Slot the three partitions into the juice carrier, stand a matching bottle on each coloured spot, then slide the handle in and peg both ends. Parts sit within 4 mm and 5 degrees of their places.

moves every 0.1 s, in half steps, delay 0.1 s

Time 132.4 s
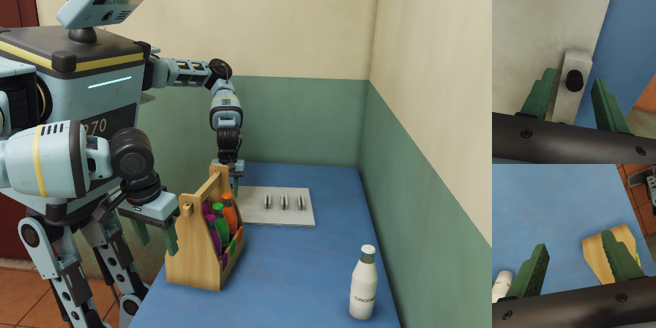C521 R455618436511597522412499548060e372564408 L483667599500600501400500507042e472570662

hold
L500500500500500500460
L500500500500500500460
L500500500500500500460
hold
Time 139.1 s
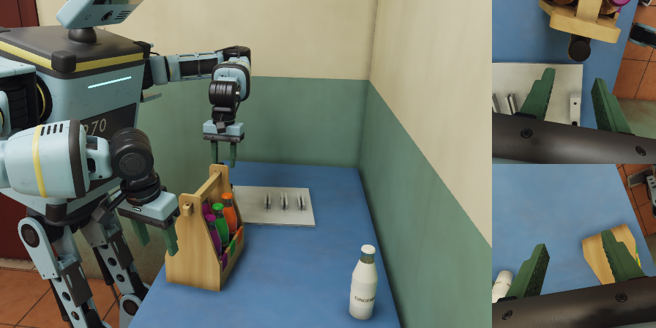C521 R455618436511597522412499548060e372564408 L482621554499600501404499527043e491553629

L505556588500492500500e465528585
L503552589500490500500e458528586
L503550591500490500500e451522583
L503552591500490500500e446518578
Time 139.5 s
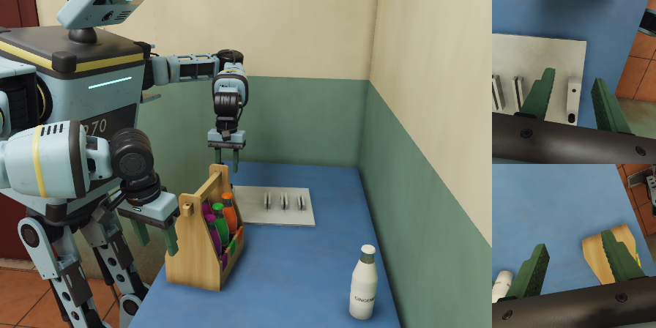C521 R455618436511597522412499548060e372564408 L484633573499600501402499521043e483559648

L501552591500490500500
L501550591500490500500
L501554591500490500500
L503552589500492500500
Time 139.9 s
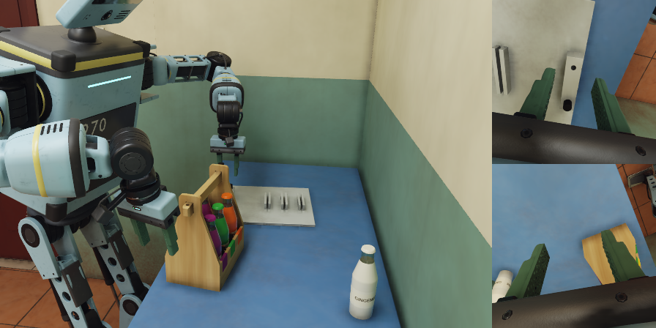C521 R455618436511597522412499548060e372564408 L484644593499600500401499514043e470563664

L502552587502492500500
L503550581502494500500
L502542560500496500500
L502528536
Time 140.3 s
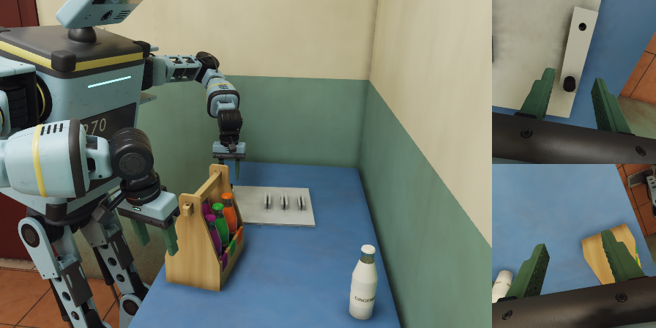C521 R455618436511597522412499548060e372564408 L484656612499600501400499508043e458564674

L501512516
L501504504
hold
L500500500
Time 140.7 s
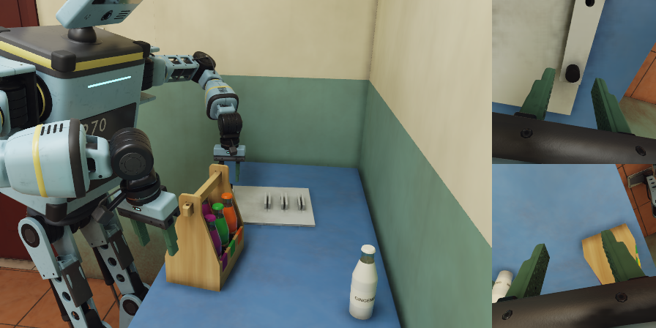C521 R455618436511597522412499548060e372564408 L484659617499600500400499507043e455565676

L500502500
L500516500
L500532500
L502536500
L502528500
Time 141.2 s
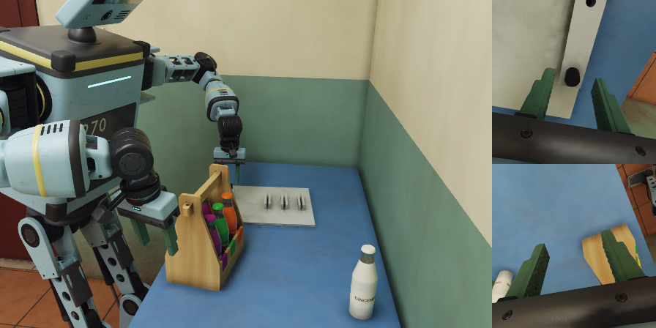C521 R455618436511597522412499548060e372564408 L484663617499600500400499507043e457566675

L500516500
hold
hold
hold
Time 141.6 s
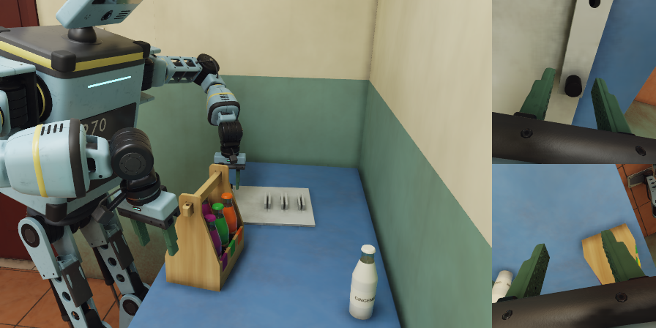C521 R455618436511597522412499548060e372564408 L484667617499600500400499507043e459567674

L500500500500500500460
L500500500500500498460
L500500500500500500466
hold
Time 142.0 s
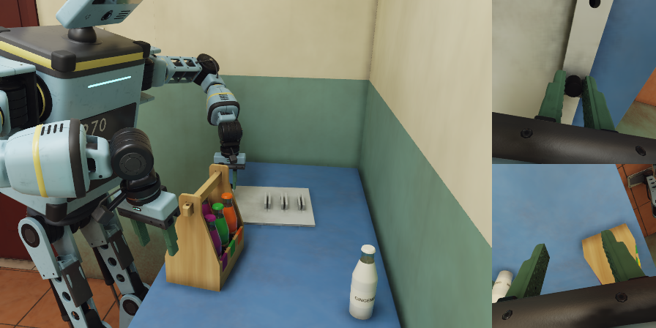C521 R455618436511597522412499548060e372564408 L484667617500600500400500507017e459567674

hold
hold
L500492500
L500476500
L500462498
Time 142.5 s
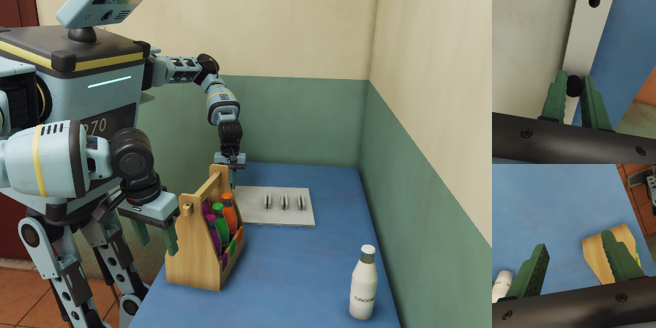C521 R455618436511597522412499548060e372564408 L484666617499600500400499507017e458566674

L499454494
L495448481
L491442457500502500500
L486438439502504500500
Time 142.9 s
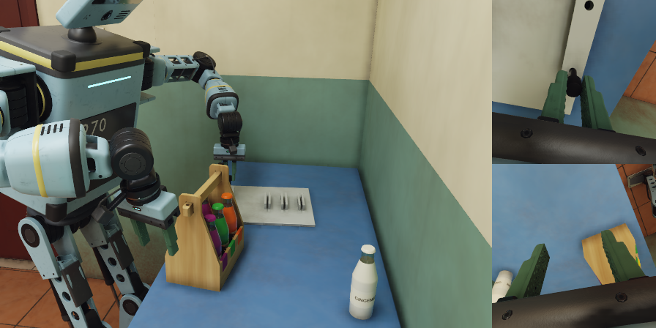C521 R455618436511597522412499548060e372564408 L484657615499600500400499507017e455564676

L484434426500504500500e542488471
L483432420500504500500
L485430419500504500500
L483430420500504502500
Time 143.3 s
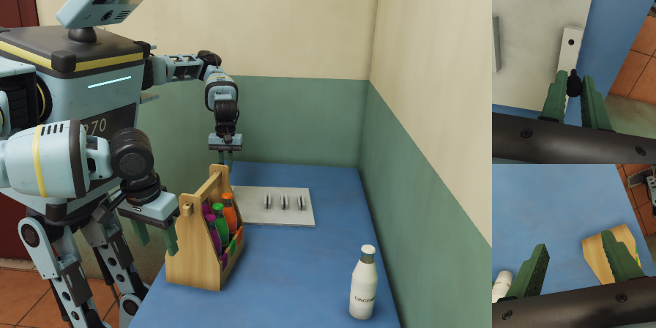C521 R455619436511597522412499548060e372564408 L481642600500600501400500510017e463562671

L482432418500504502500
L484434415500504500500
L486436415498504500500e557466426
L486436415498504500500e552460420
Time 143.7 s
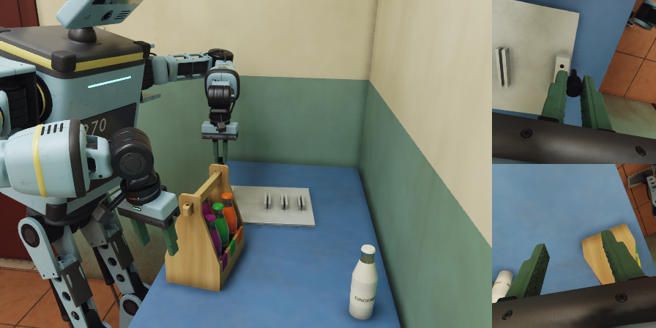C521 R455618436511597522412499548060e372564408 L477627582500600501401500513017e476558657

L484436414500504500500e548462413
L485440411500504500500e541462408
L485444409498506502500e533460405
L485444409498506500500e527464404
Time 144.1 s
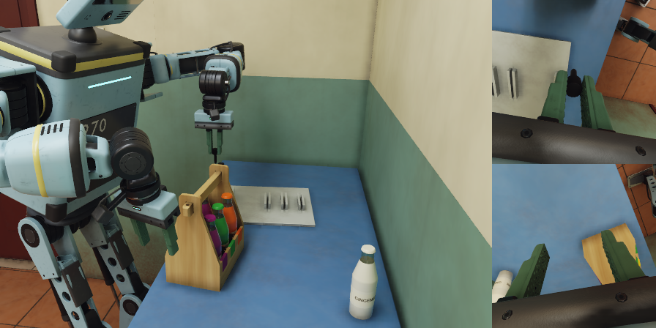C521 R455618436511597522412499548060e372564408 L474614563500600501401500516017e487549638

L485448407500504500500e522470401
L484452405500504500500e514468400
L486454403498504500500e504466402
L486460401498506500500
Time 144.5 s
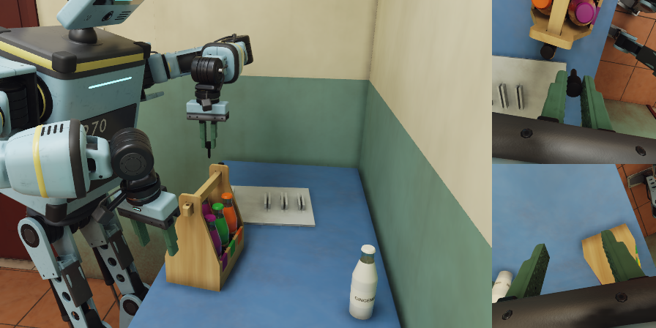C521 R455618436511597522412499548060e372564408 L471602543500600501402499519017e492542617

L485468399
L485474397500504500500
L485482395500504500500
L484492393498504500500e475494399
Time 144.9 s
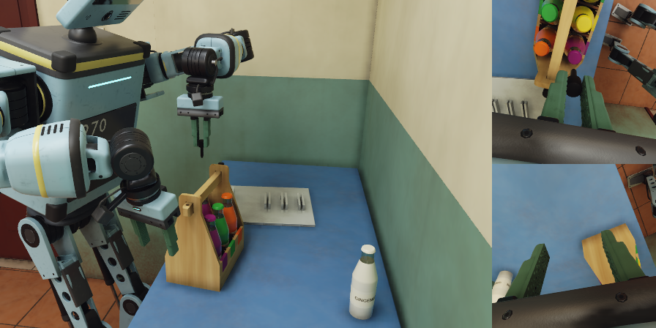C521 R455618436511597522412499548060e372564408 L468594521499600501403499523017e490537594

L486504393498504498500
L487516397498504498500
L488532401498504500500
L490546413498504500500
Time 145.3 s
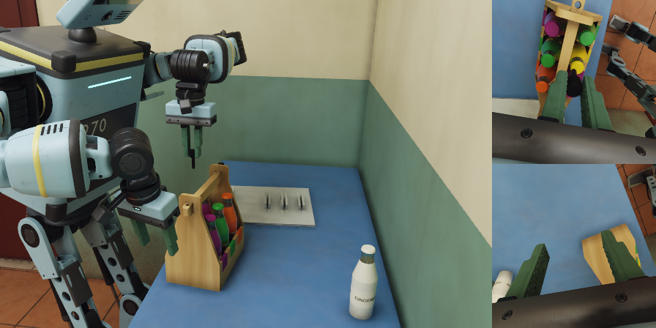C521 R455618436511597522412499548060e372564408 L465595498500600501403499526017e484538572

L492556430
L496554454500502498500e477526457
L499540482
L502522498
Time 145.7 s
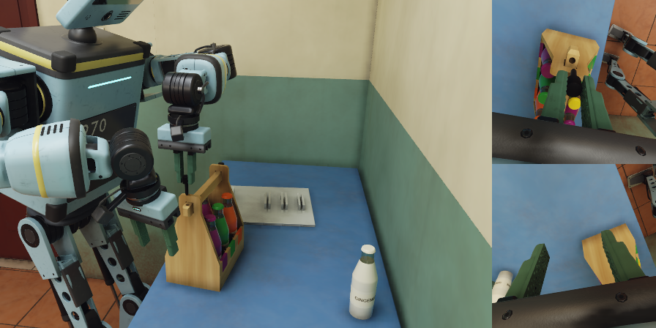C521 R455618436511597522412499548060e372564408 L462605482500600501404499528017e477545558

hold
hold
hold
L500506500
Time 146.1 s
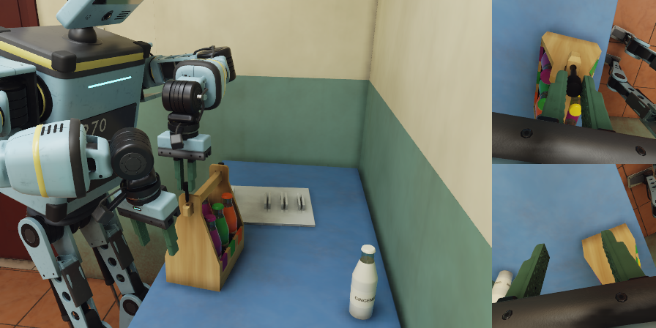C521 R455618436511597522412499548060e372564408 L463608482500600501404500528017e477546557

L500514500498500500500
L500520500
L502518500
hold
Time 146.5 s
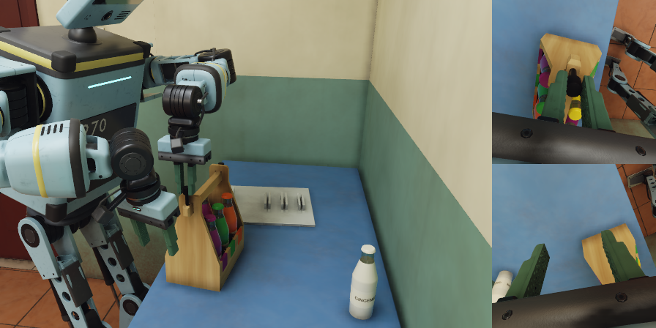C521 R455618436511597522412499548060e372564408 L463611482500600500404500528017e478548558

L500506500
hold
hold
L500514500
L498526500
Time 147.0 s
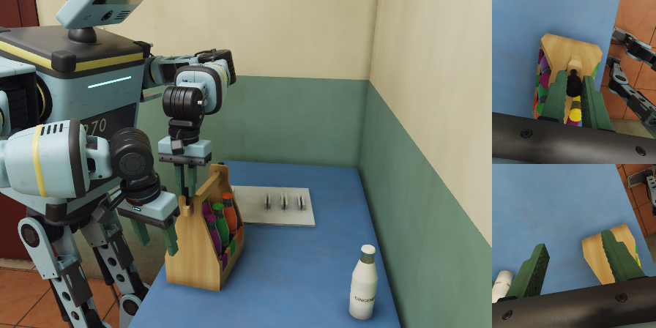C521 R455618436511597522412499548060e372564408 L463612482500600500404500528017e478549557

L498534500
L500534500
L500532500
L498530500
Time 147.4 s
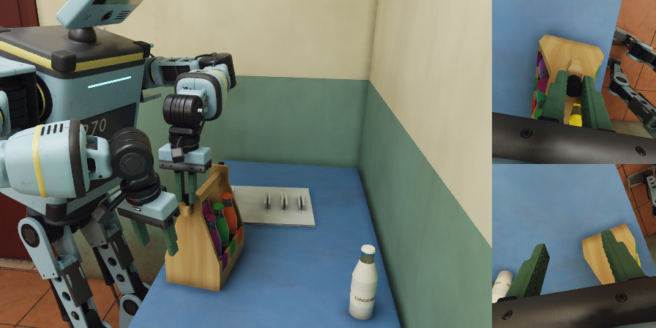C521 R455619436511597522412499548060e372564408 L463617482500600500404500528017e478551557

L498522500
L500520500
L500510500
L500502500
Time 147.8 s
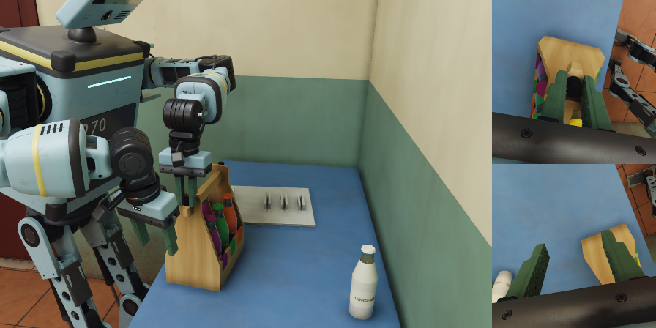C521 R455619436511597522412499548060e372564408 L463618482500600500404500528017e478553557

L500500500
hold
hold
hold
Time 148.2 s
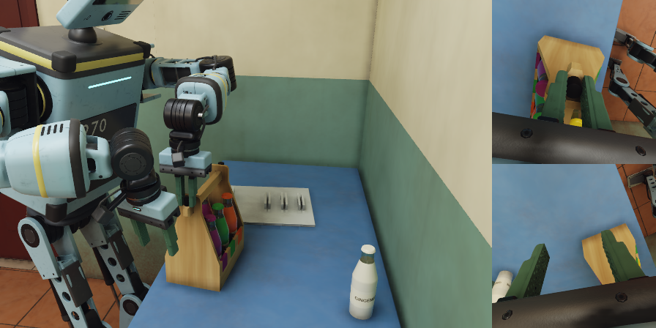C521 R455618436511597522412499548060e372564408 L463618482500600500404500528017e478553557

L498500500500500500540
L498500500500500500540
L500500500500500500540
L500500500500500500528
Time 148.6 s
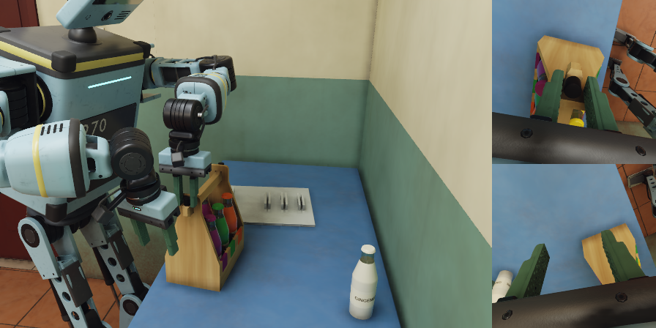C521 R455618436511597522412499548060e372564408 L463618482500600500404500528032e478553557

hold
hold
L500498500
L500486500e498484498
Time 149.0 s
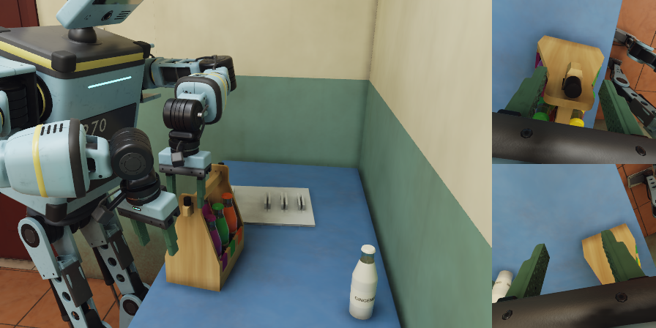C521 R455618436511597522412499548060e372564408 L463618482500600500404500528060e478553557

L500468500
L492440503
L481418509
L468408513
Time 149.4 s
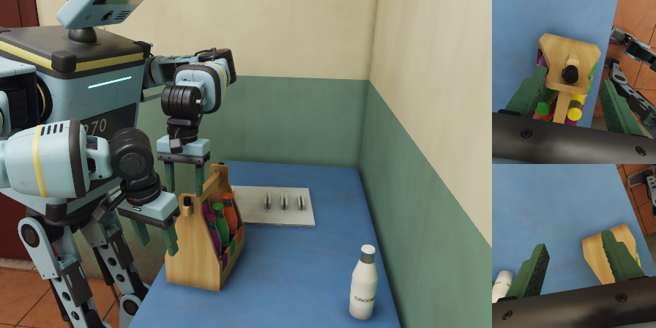C521 R455618436511597522412499548060e372564408 L461608483500600500404500528060e478548558

L460410517e491444508
L462420516
L468432513
L479454510
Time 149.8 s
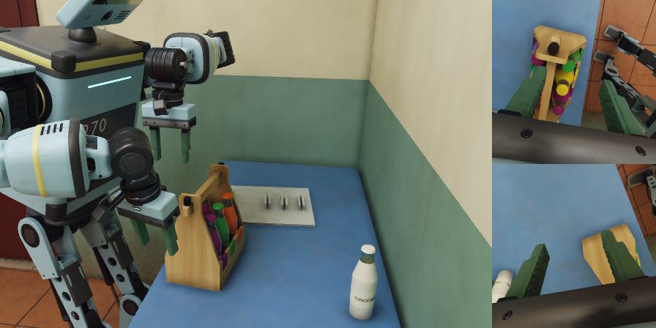C521 R455618436511597522412499548060e372564408 L454590486500600499404500528060e477537560

L489472506
L494488503
L498496500
hold
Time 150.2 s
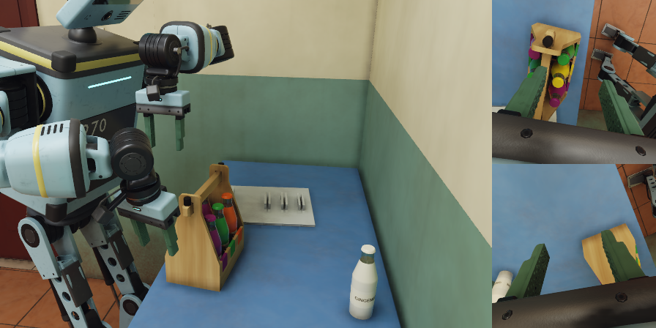C521 R455618436511597522412499548060e372564408 L451584487500600500404500528060e476533560

hold
hold
hold
hold
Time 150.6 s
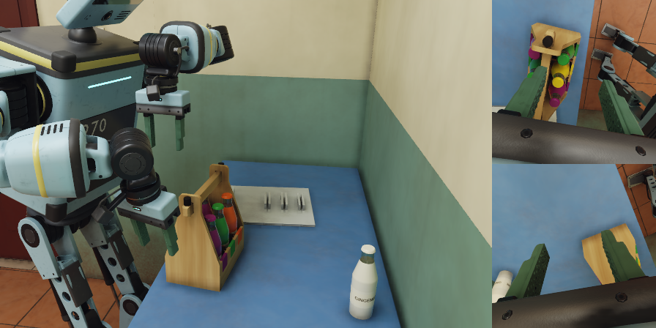C521 R455618436511597522412499548060e372564408 L451584487500600500404500528060e476533560

hold
hold
hold
hold
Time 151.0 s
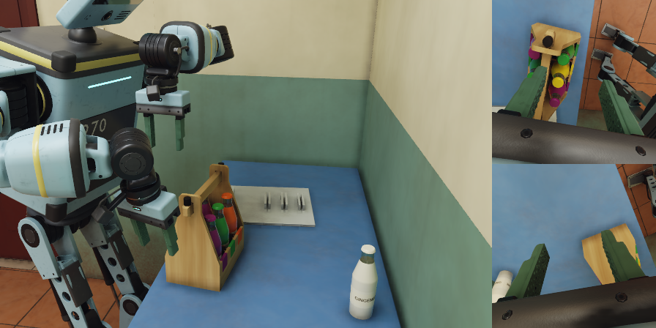C521 R455618436511597522412499548060e372564408 L451584487500600500404500528060e476533560

done
